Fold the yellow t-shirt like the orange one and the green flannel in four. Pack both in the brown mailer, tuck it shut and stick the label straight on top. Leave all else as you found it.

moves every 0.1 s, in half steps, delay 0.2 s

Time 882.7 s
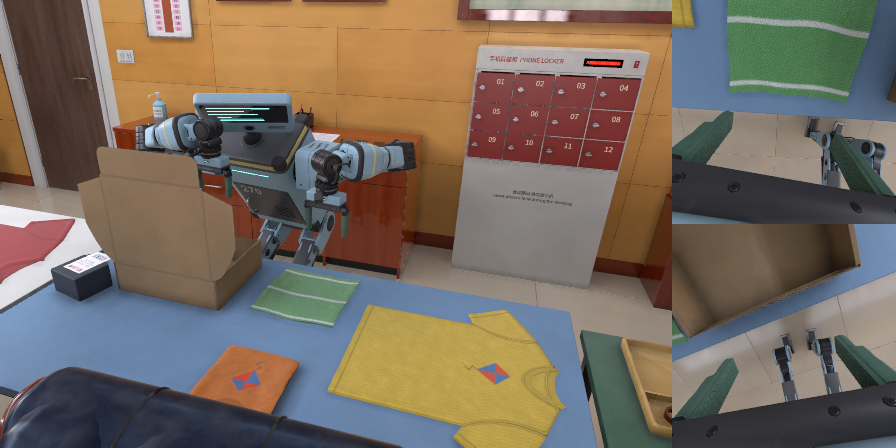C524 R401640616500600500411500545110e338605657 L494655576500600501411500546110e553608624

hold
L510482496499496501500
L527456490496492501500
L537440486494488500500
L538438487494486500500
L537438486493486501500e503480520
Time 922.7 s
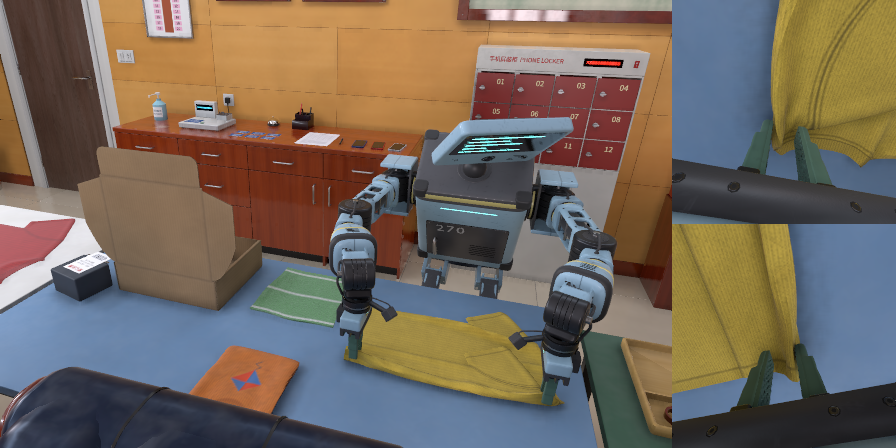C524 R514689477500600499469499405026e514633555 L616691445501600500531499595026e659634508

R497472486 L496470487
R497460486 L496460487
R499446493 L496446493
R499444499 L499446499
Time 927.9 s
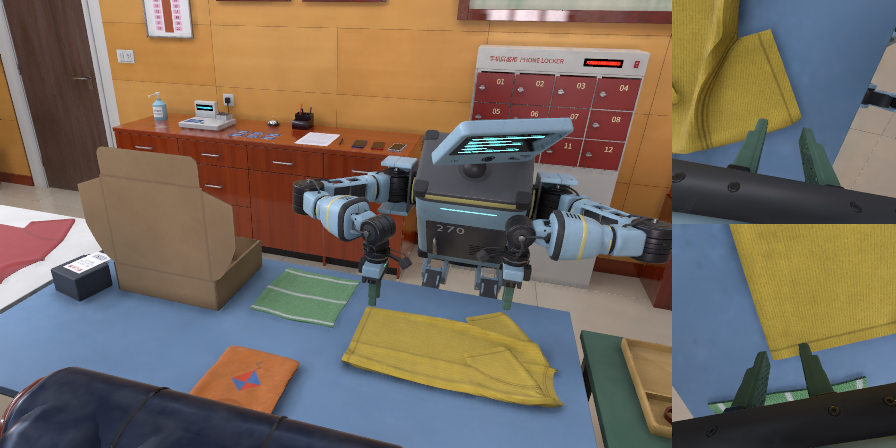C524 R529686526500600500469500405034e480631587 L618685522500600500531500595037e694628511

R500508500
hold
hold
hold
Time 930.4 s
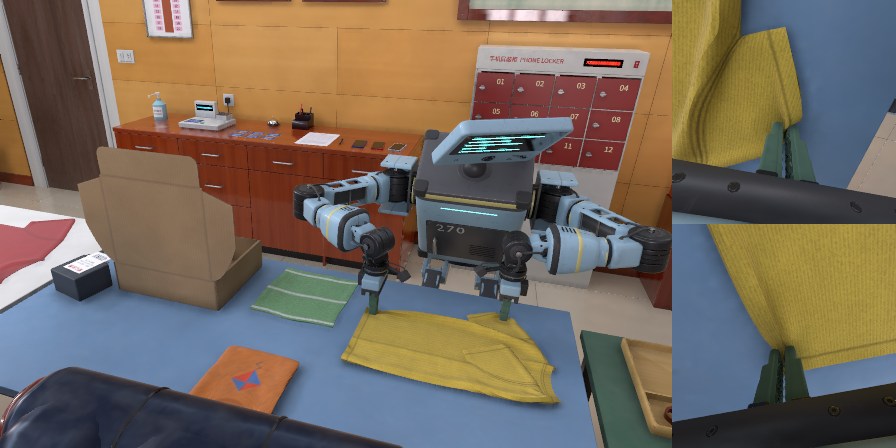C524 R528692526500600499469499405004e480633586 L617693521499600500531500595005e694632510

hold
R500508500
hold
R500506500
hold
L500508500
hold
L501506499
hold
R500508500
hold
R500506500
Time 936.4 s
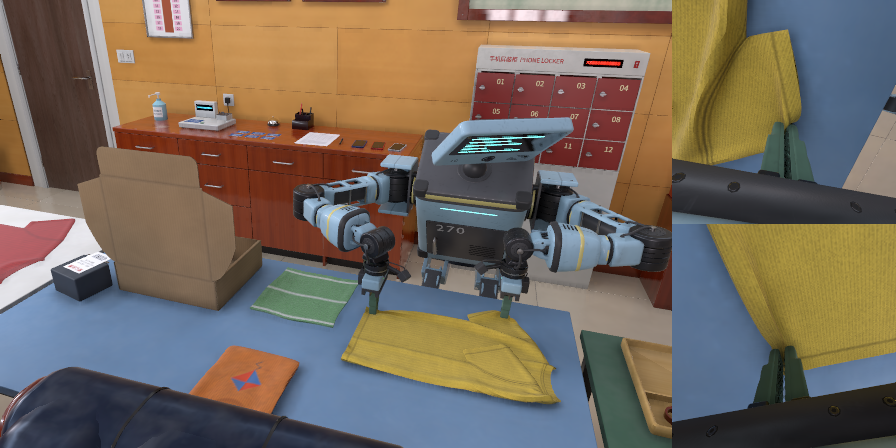C524 R528692526499600500469500405004e480633586 L617689521499600500531501595003e695630511

R499484493 L494458480
R496486490 L493460476
R496486490 L491460472500500497500
R497486489 L490462468e487478499
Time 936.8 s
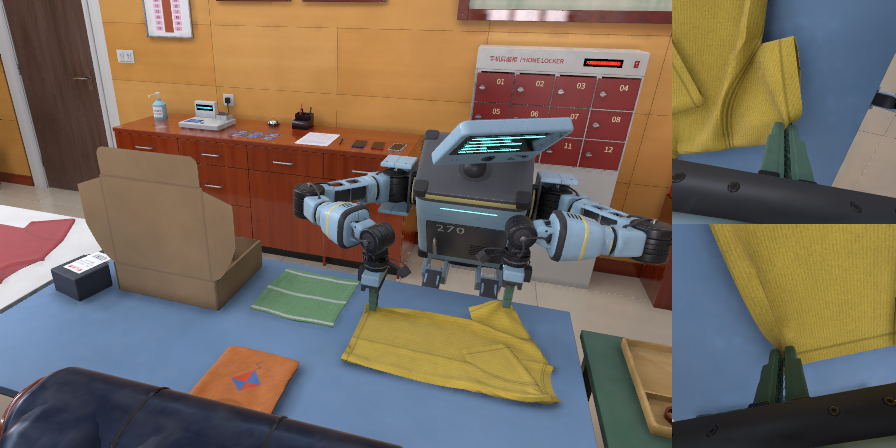C524 R528688525500600500469500405004e480632586 L616679517499600500531500595003e694626511

R496488487 L488466466e489476500
R496490484 L488470463
R496490484 L487470459
R494492486 L487476456
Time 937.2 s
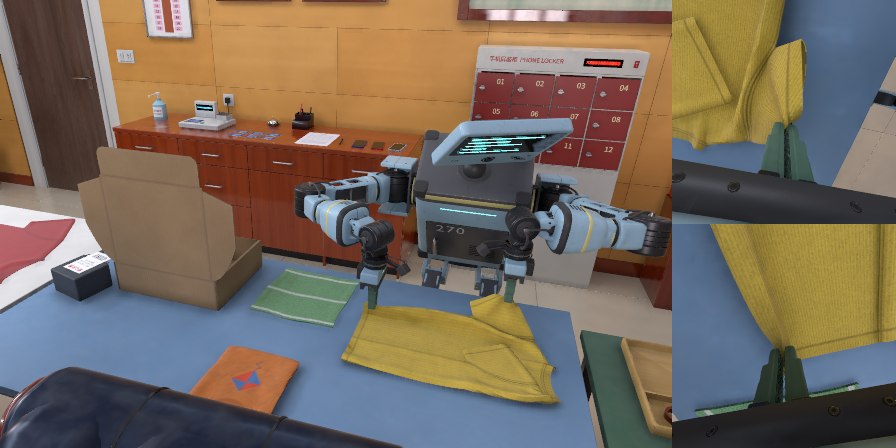C524 R527685522500600500469500405004e481631585 L614671511500600500531500595003e691621511

R494492483 L486478455
R494492483 L486482452
R494494483 L486484452
R493496482 L484488451
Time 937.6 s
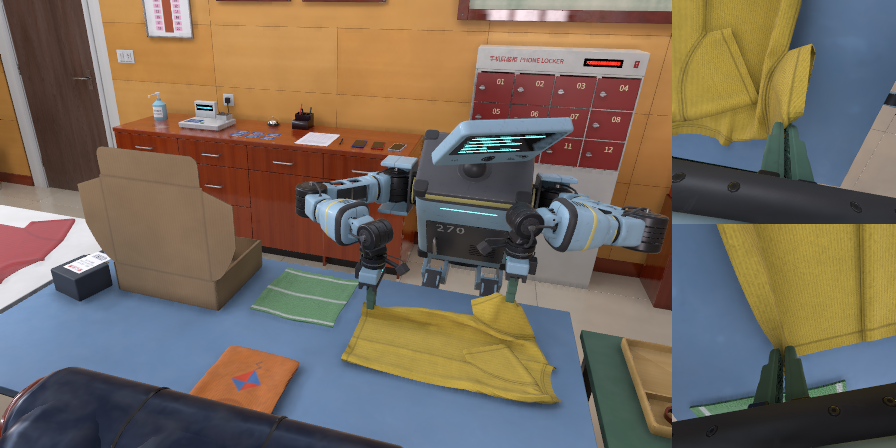C524 R526683519500600500469500405004e482630583 L611665501500600500531500595003e687619510

R494498480 L483494449e475496497
R496498482501500499500 L486498449e472494497
R494500483 L486500449e470500496
R493502482 L484504451e467502496
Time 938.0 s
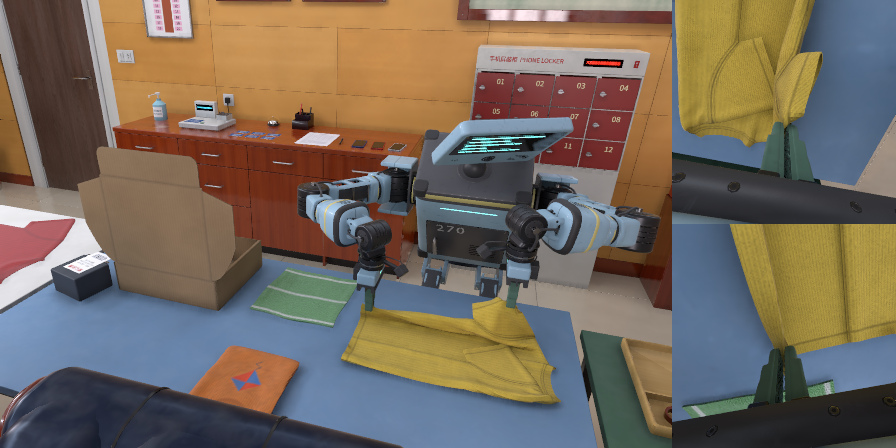C524 R525682515500600500469500405004e484630581 L607663490500600500531500595003e681619509

R493502482 L484510451
R494504483 L486514452
R496504484 L487516453
R496506484 L486520455
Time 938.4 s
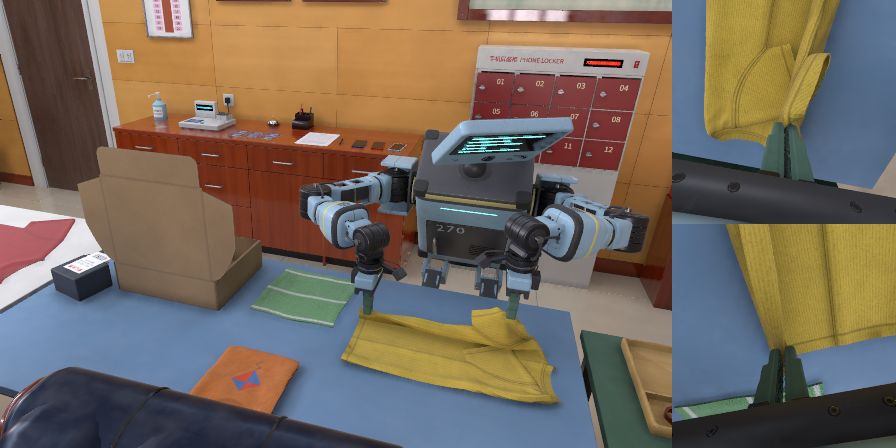C524 R523682511500600501469501405004e486630578 L604664479501600500531500595003e674619509

R494506486 L486522458
R494508486 L488526460
R494508486 L490530465
R496510487 L490532468
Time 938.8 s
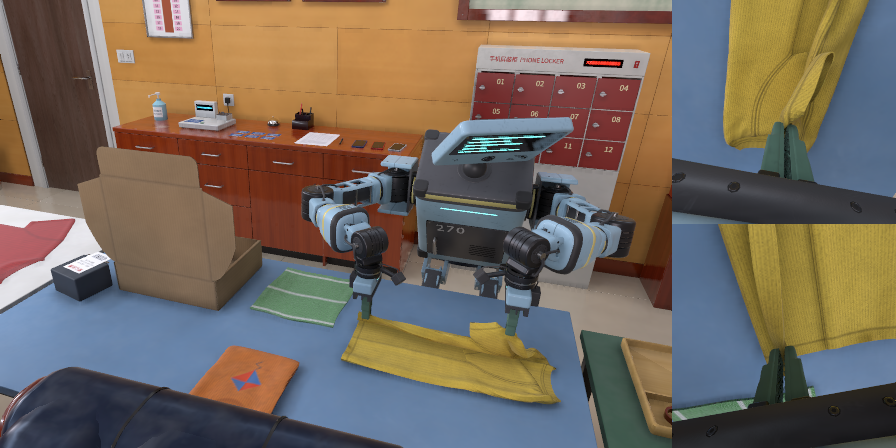C524 R522683507500600501469501405004e487631576 L600668469500600500531500595003e666622508

R497510489e506496494 L490532470
R497512492 L493536473
R497510492 L494538477
R497512494 L493540482
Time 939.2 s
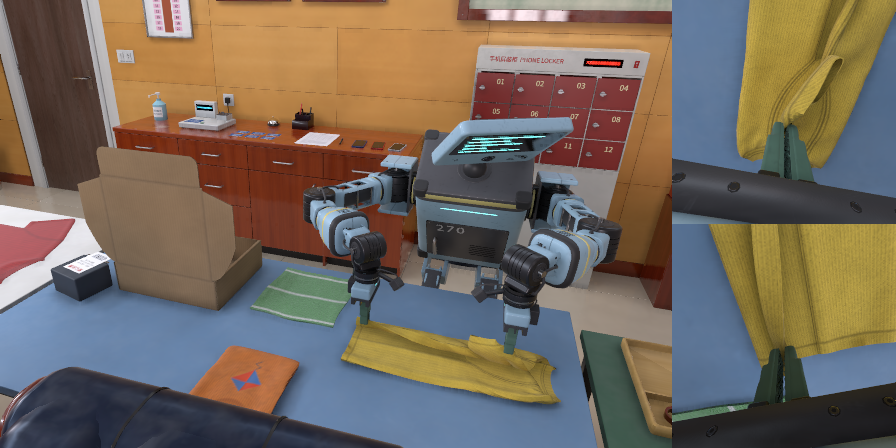C524 R521686504500600501469501405004e489631574 L598676461500600500531500595003e658626509

R499512496 L496540484
R499514496 L499542490e486516500
R500512497 L499540493e492512500
R500508500 L499524499
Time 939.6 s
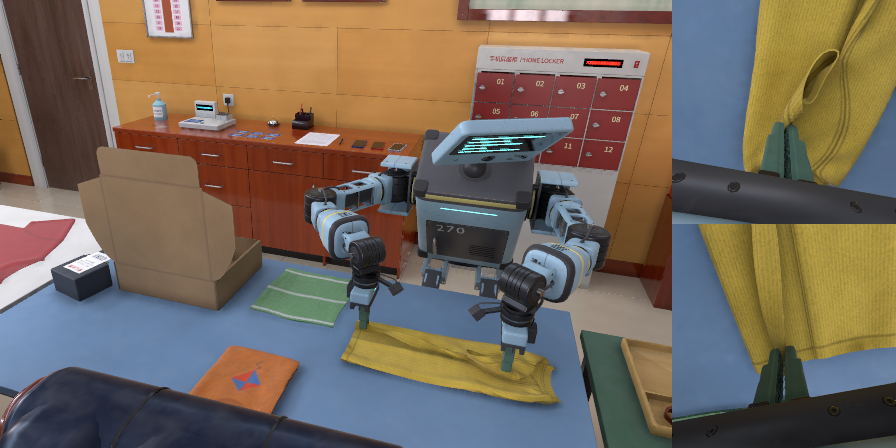C524 R521688503500600501469501405004e489632574 L597684458501600500531500595003e654630509

hold
hold
L501500499501500499500
hold
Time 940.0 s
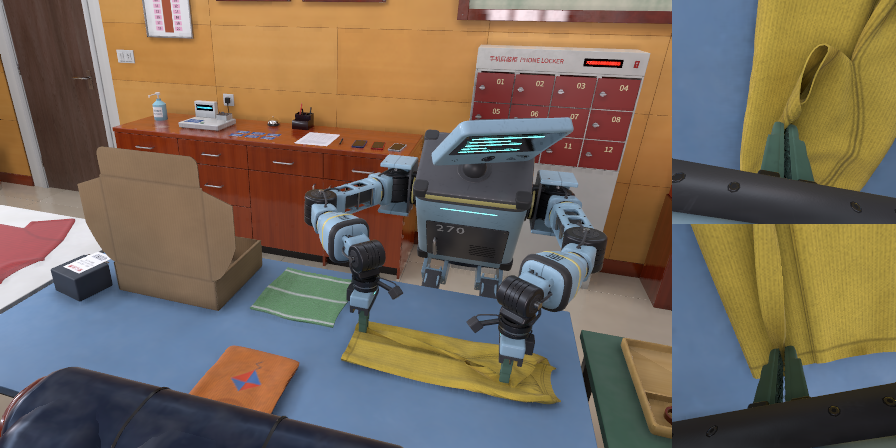C524 R520690503500600501469501405004e489633574 L597689457500600500531500595003e654632509

hold
hold
hold
R500492503 L501478507
R503484506 L504458516
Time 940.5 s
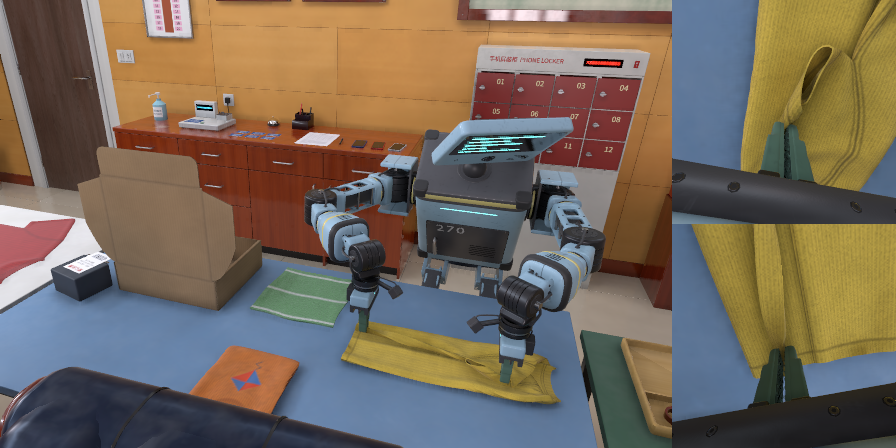C524 R520690503500600501469501405004e489633574 L597689457501600500531499595003e653632509

R503480508 L506452520
R504484510 L506458523
R504488510 L506462525500502503500
R503490511 L509466528
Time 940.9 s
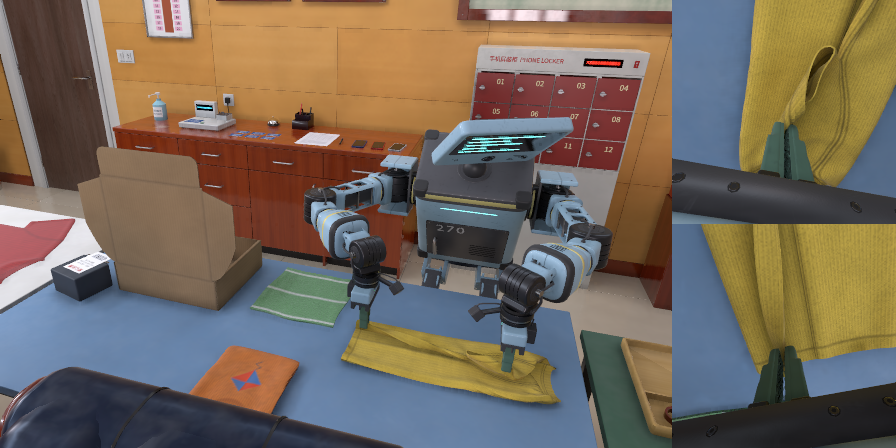C524 R521687504500600500469500405004e489632574 L598682459501600500531500595003e657629509

R504490516 L513468535
R507492518 L514468542
R506492520 L514470545e538478501
R506494520 L513476544501500499500
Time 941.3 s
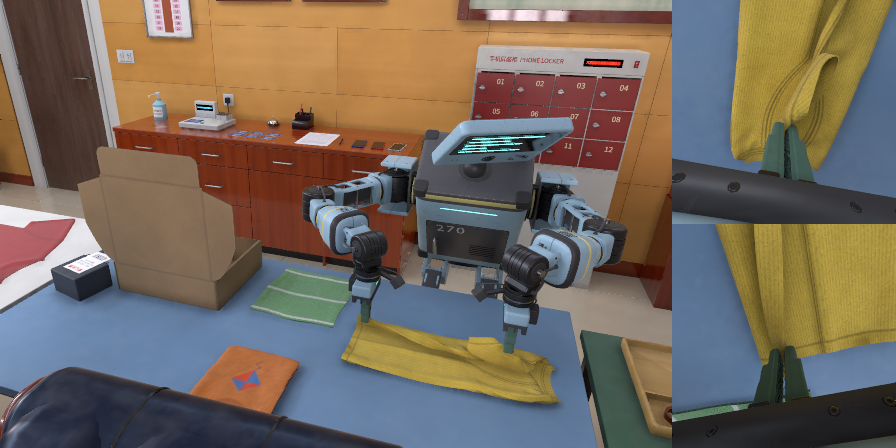C524 R522685507500600500469500405004e487630577 L600674467500600499532501595003e667624508

R506496520 L510488530
R504498516 L504500513
R503500506 L497518494
R501504499 L493536482
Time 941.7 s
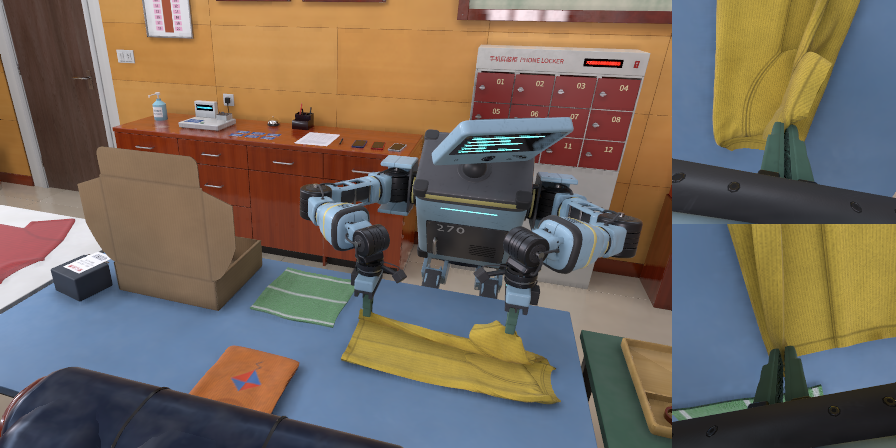C524 R523683511500600500469500405004e485630579 L603669474500600500532500595003e672621508

R497512492 L491548475
R496518487 L491550472
R496516487 L491544472
R496514487 L491538472
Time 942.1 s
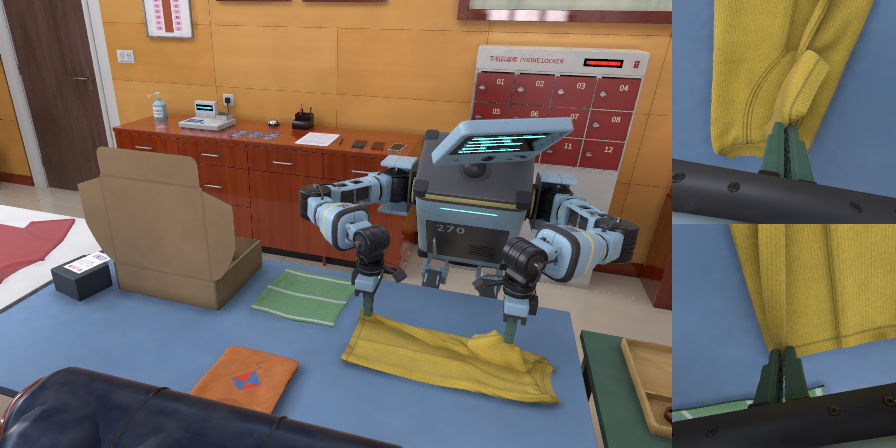C524 R523684511500600500469500405004e485631579 L601676472500600500532500595003e669625508

R496514487 L491536472
R497512489 L491534472
R499506493 L496520482
R499502499497502500500 L497506494
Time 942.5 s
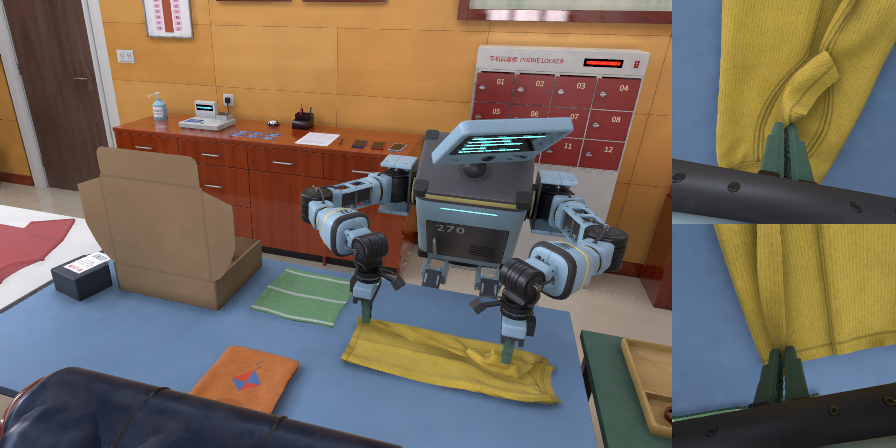C524 R522688508500600501469501405004e487632577 L599685465500600500532500595003e664630508

R500500500
R500500500500500500500
hold
hold
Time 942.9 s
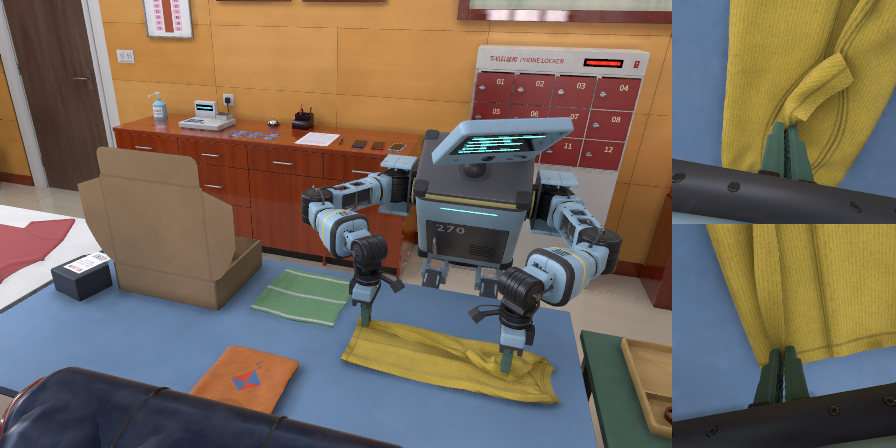C524 R522689508500600499468500405004e487633577 L599688463500600500532500595003e662632508

hold
R500500500500500500540 L500500500500500500540
L500500500500500500540
L500500500500500500540
hold
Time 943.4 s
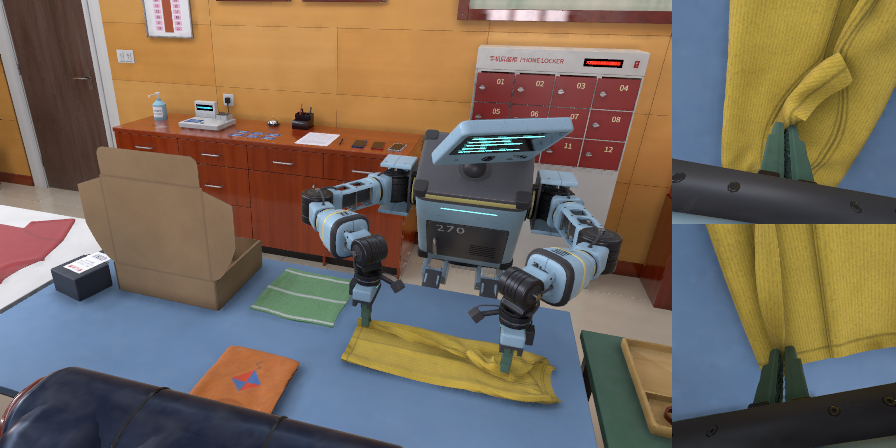C524 R522689508500600500468500405010e487633577 L599688463500600500532500595006e662632508

hold
hold
R499500499 L500500497
R496498487 L496500487
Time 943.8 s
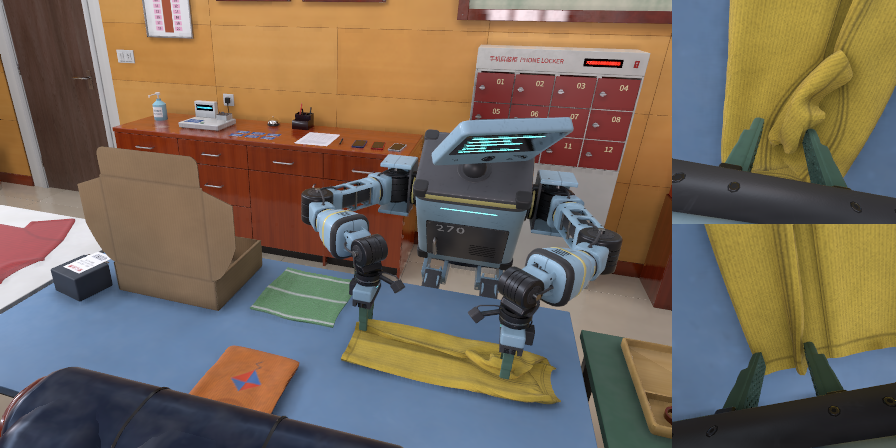C524 R522689508500600500468500405044e487633577 L599688463500600500532500595046e662632508

R491498475e514494483 L491500475
R490500468e518494479 L487498465
R488498466e518494481 L487496462
R488496466 L487494462
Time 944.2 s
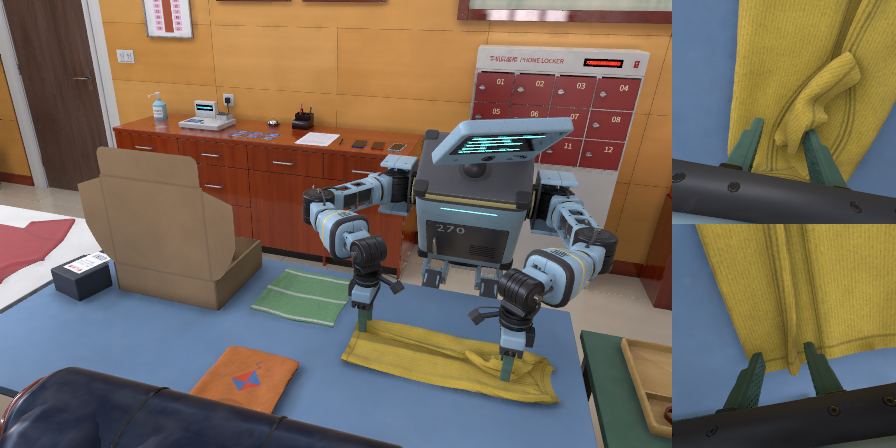C524 R521688504500600500468500405044e489632574 L598688459500600500532500595046e655632509

R490492468 L488492463
R491484475 L490486470
R493474482 L493480482
R497478489 L499484493e439494530
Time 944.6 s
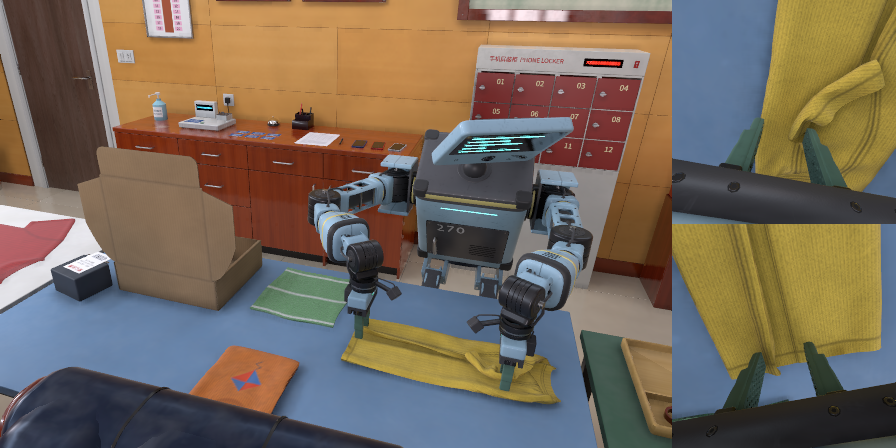C524 R519688497500600500468500405044e493632570 L595687452500600500532500595046e643632512

R500490494 Le470498516
hold
hold
hold
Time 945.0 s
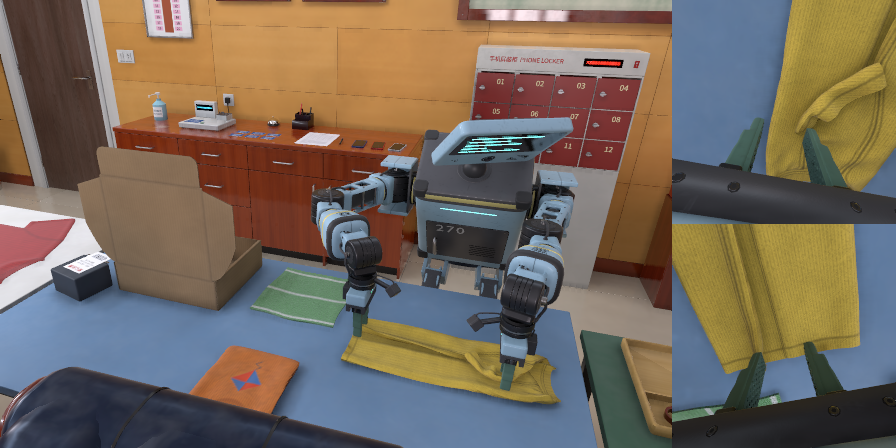C524 R518684495500600500468500405044e495630568 L594684450500600500532500595046e630631518

R500494503500500500497 L503490500500496500496e542492483
R499488504500500500497 L507482507500492500500e578484464
R501484504 L511480511500490500500e569484470
R501486504 L509478511501490501500
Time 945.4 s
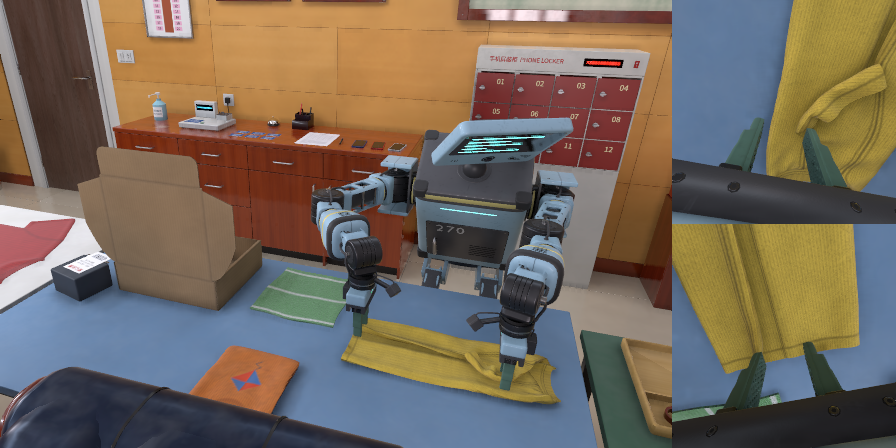C524 R518683495500600500468500405041e495630569 L594683450500600500531500595042e633630516

R499486504 L507476510501490501500
R499484504 L507478510500492500500
R501482507 L510478510500490500500
R503474511 L516470513500480503500
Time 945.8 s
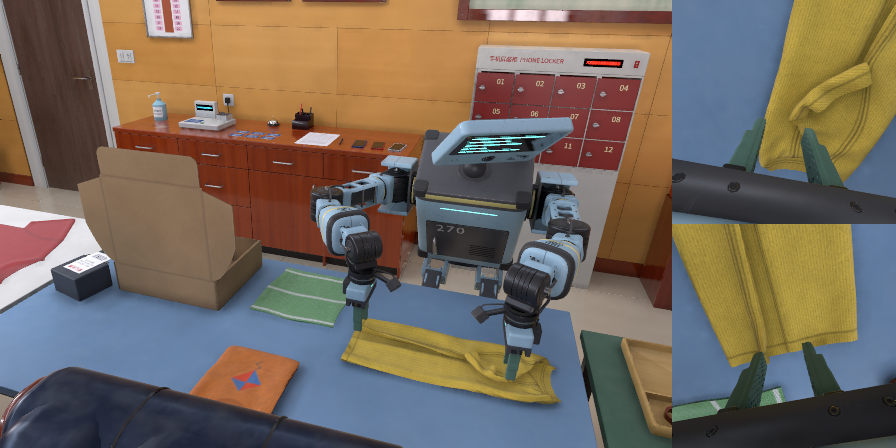C524 R518680496500600500468500405041e494628569 L596678452500600500523500597042e645627512

R503464517500500500497 L520462517500472503500
R504460521 L524460518499468501500
R503462525 L521466518500466503497
R504466527 L521470515499466504500
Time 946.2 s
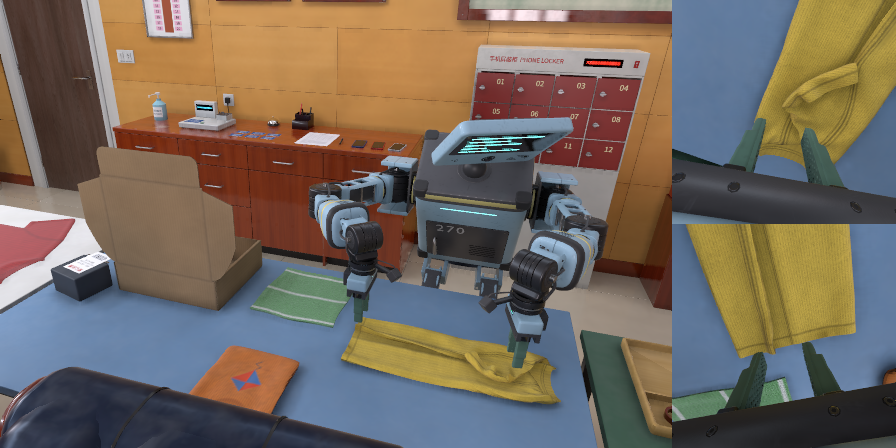C524 R518674498500600500468500405041e493626571 L599672454499600499509501600042e654623510

R506468528 L523472514499466504500
R507466530e487478518 L523472514499466504500
R509468531 L521472515500466503500
R509468534 L521472513500466503500
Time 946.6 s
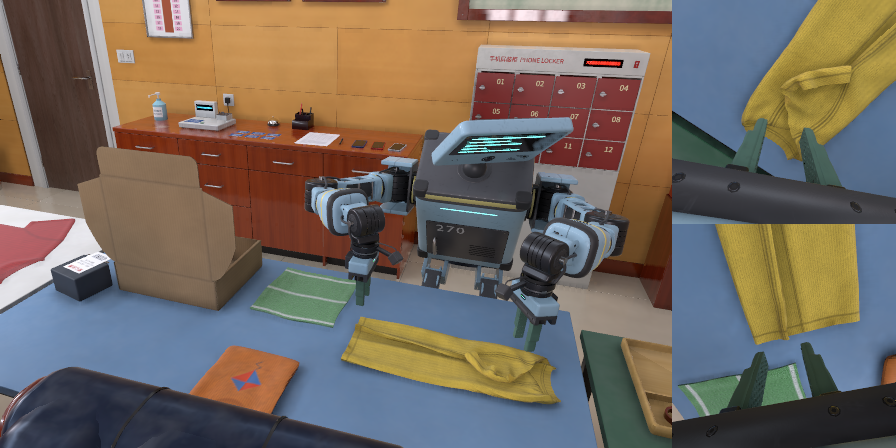C524 R519666504500600500468500405038e490623575 L604664458497600497483502599039e665620509

R510470535 L523478511500464503500
R510470538 L523478511497464503500e533482504
R512472540 L521478510497466503500
R510474541e489484520 L523480508499466504500
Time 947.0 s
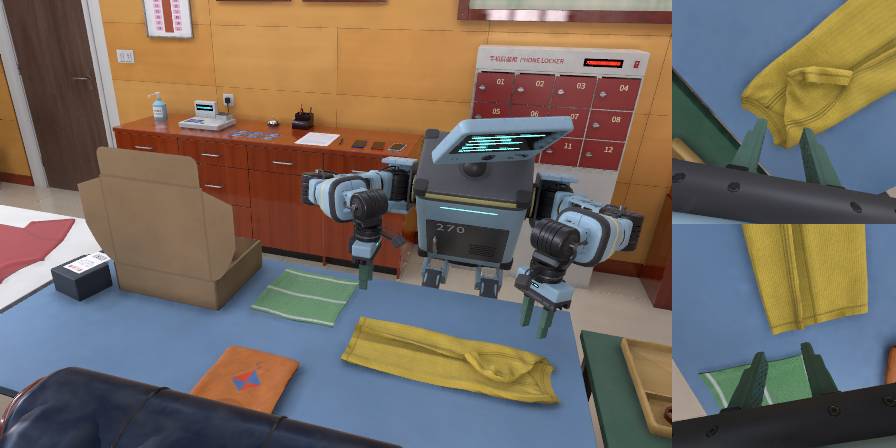C524 R521659511500600499468499405038e487619579 L609659461496600496457502590039e672617509

R513474541500498500497e487482524 L521482507499466504500
R514476545 L523484506500466503500
R514478548 L521486504500466503497
R514478548 L520488503497466503500
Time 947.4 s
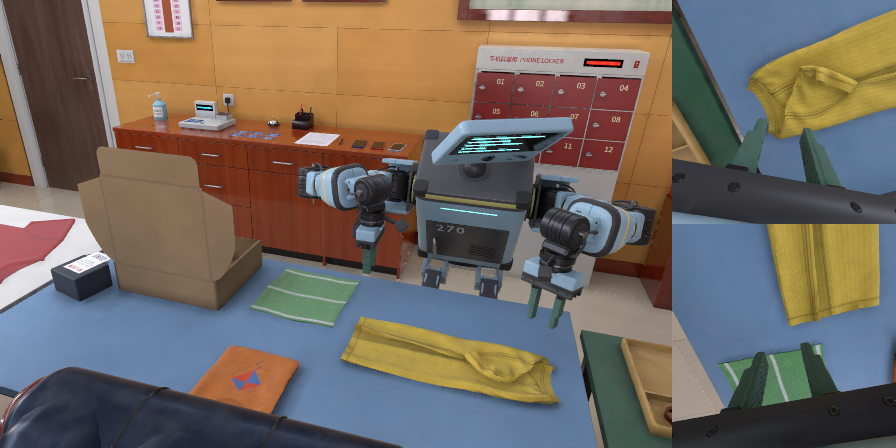C524 R524653520500600499469499405035e484616584 L614654463495600492435503576039e679614510

R516482549 L521490501497466503500
R517482551 L520490500499466504500
R517486554 L520492497499466504500
R517488556e490486527 L520496494499466504500
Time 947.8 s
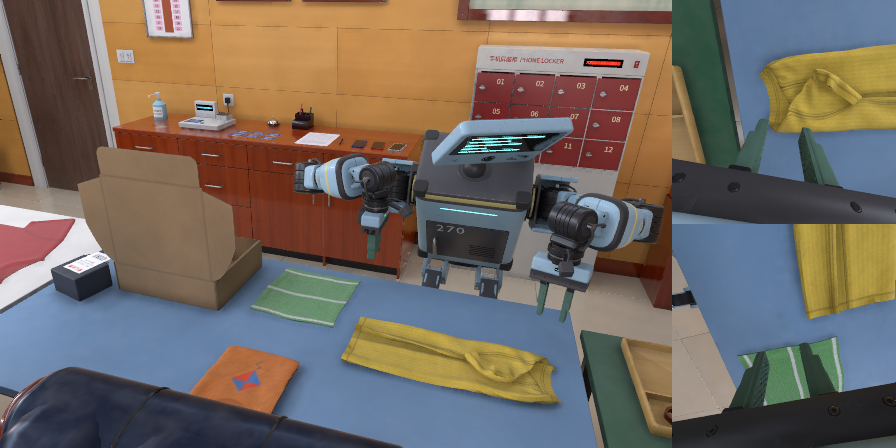C524 R527648531500600499469499405035e481615589 L619651463495599489417502556036e684613511

R517490554 L518498493497470503500
R512494534 L510500496499482501500
L501500499
hold
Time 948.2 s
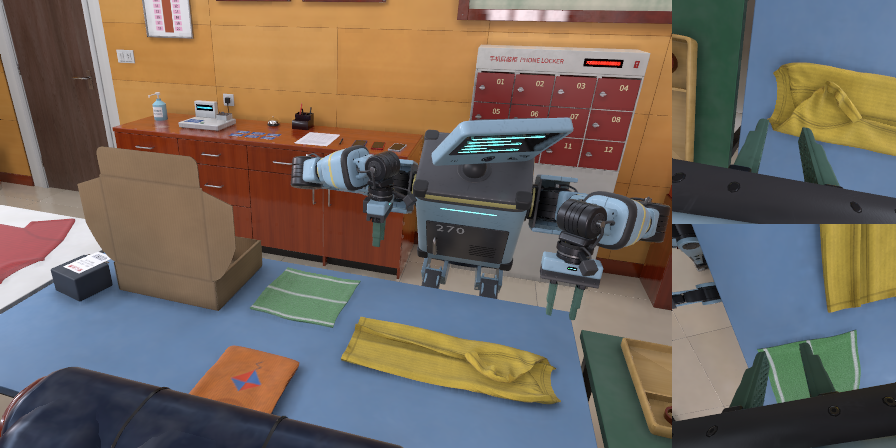C524 R531645543500600499469499405035e478613595 L623650462495599487406500534036e688613512

L500500500
hold
hold
L503500500 B500499500
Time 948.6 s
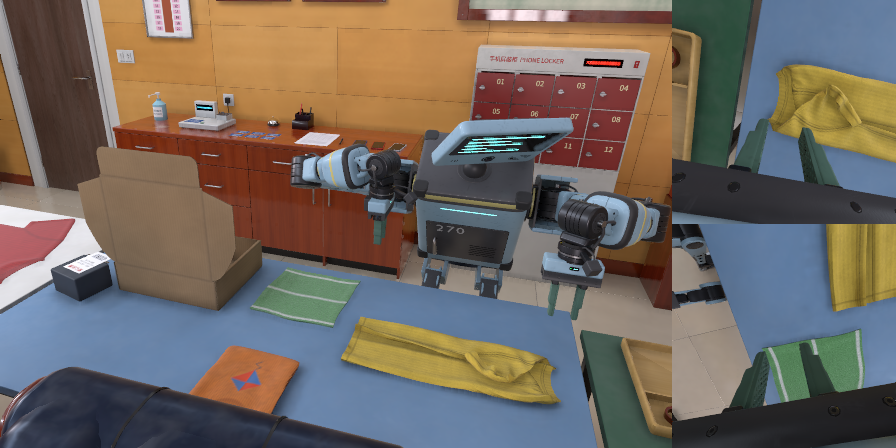C524 R532645544500600499469499405035e478613596 L623650462495599487405500531036e688613512

L504500499 B500498500
L507500499e506494503 B500497500
L508500497 B501496500
L510500499 B501495500
L511500497 B501494500
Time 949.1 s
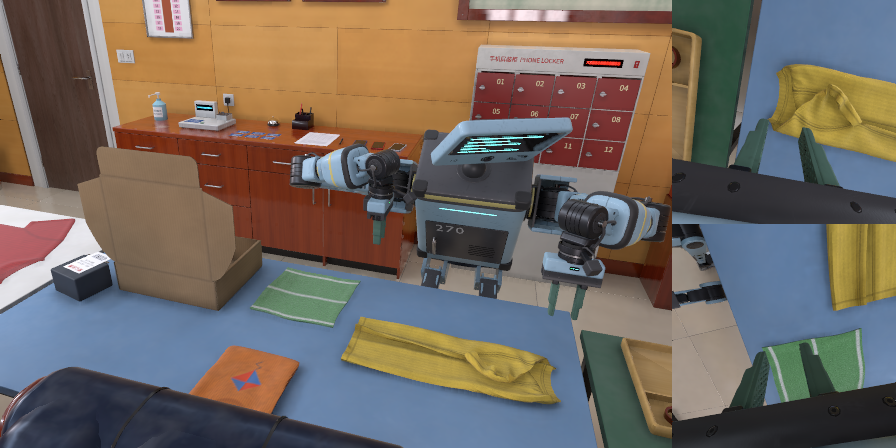C524 R531645545500600500469500405035e477613596 L624650462495599487405500531036e688613512

L514500497 B501493500
L514500497 B500492500
L517500497 B500491500
L520500497 B501491500
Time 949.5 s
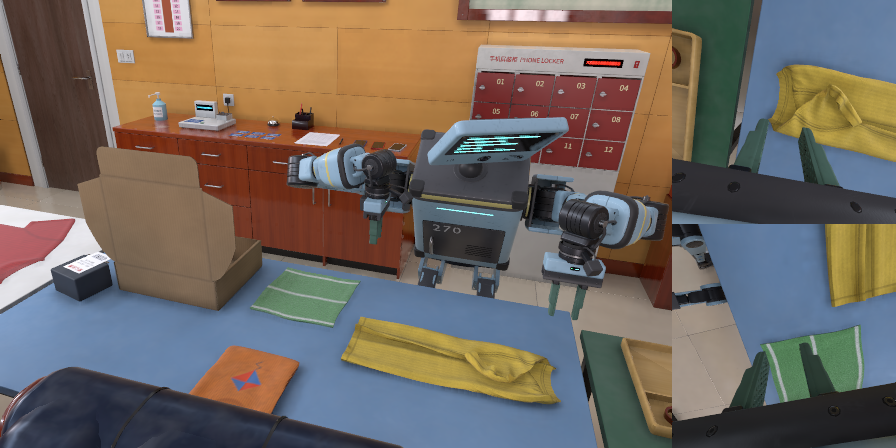C524 R529645545500600500469500405035e475613596 L624650462495599487405500531036e687613513

L518500496 B501490500
L520502494 B501490500
L521500496 B502489500
L524498496 B502488500
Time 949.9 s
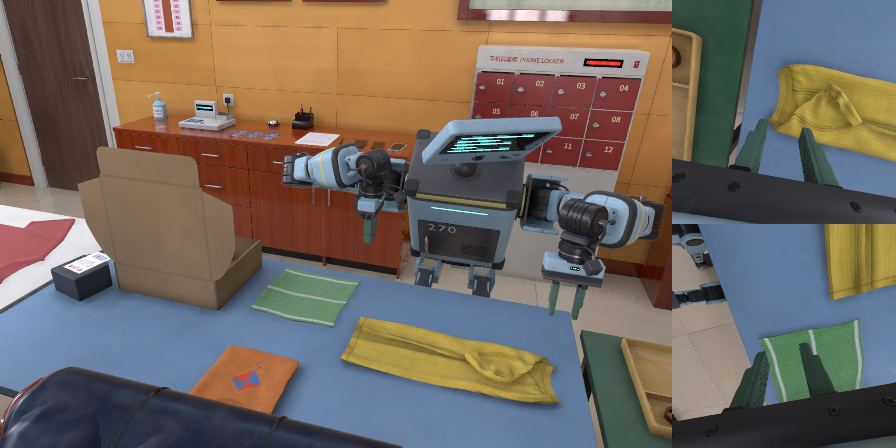C524 R525645546500600500469500405035e471613597 L624650462495599487405500531036e686613515

L525500494 B501487500
L525500494 B501486501
L527500496 B501486501
L528500494 B502486500
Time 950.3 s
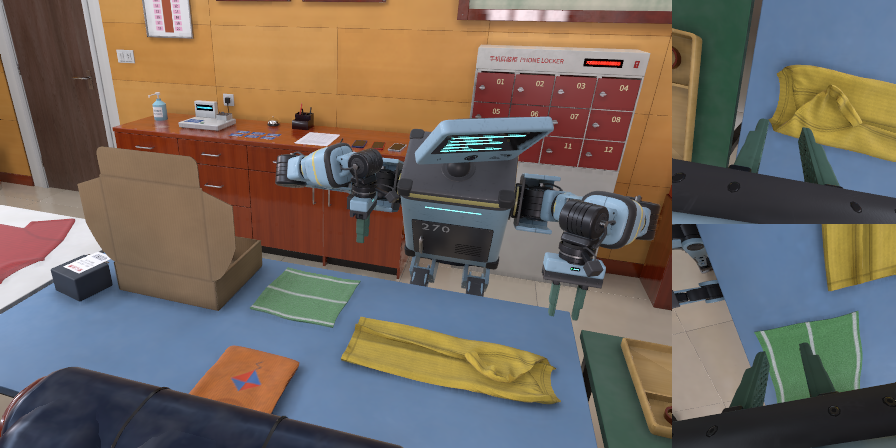C524 R519645547500600500469500405035e466613598 L624650462495599487405500531036e684614517

L528500494e516494507 B502485500
L530500493 B502485500
L530500496 B501484500
L532500496 B501484500
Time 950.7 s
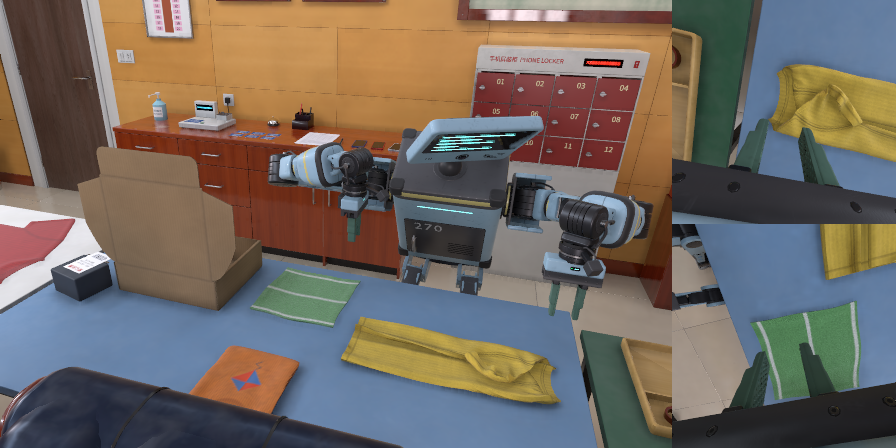C524 R513645548500600500469500405035e459613600 L624650462495599487405500531036e682614519

L531500494 B502484500
L532500493 B502484500
L534502491 B502483500
L532500493 B502483500
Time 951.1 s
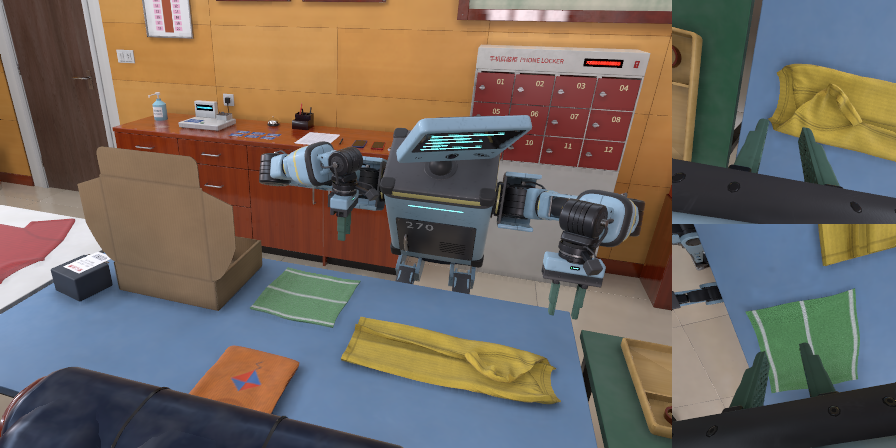C524 R506645550500600499469499405035e453613601 L624650462495599486405500531036e679615522

L532500493 B502483500
L534500494 B501483500
L534500494 B501483500
L534500494 B502483500
